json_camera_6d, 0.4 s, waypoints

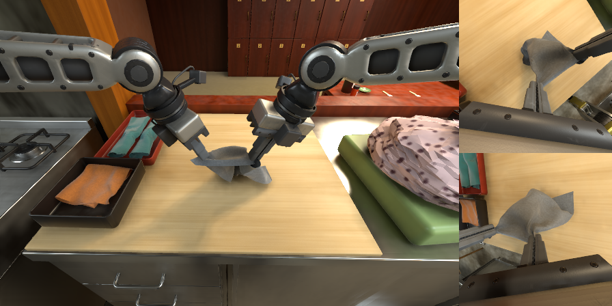R 58 3 424, -39 63 67, 90 10 43, 2. L -61 0 426, 33 59 74, 62 45 -64, 2. Base. Head 0 40. Camera 415, 0 -77 -64
{"right": {"position": [0.058, 0.003, 0.424], "rotation": [-0.202, -0.771, 0.604, 0.899, 0.098, 0.426], "gripper": 0.002}, "left": {"position": [-0.061, 0.000, 0.426], "rotation": [0.714, -0.666, 0.217, 0.619, 0.455, -0.640], "gripper": 0.002}, "base": [0.000, 0.000, 0.000], "head": [-0.001, 0.696]}

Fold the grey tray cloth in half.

{"right": {"position": [0.056, 0.054, 0.427], "rotation": [-0.189, -0.788, 0.586, 0.903, 0.095, 0.419], "gripper": 0.003}, "left": {"position": [-0.064, 0.051, 0.429], "rotation": [0.714, -0.668, 0.209, 0.620, 0.464, -0.634], "gripper": 0.003}, "base": [0.000, 0.000, 0.000], "head": [0.000, 0.697]}
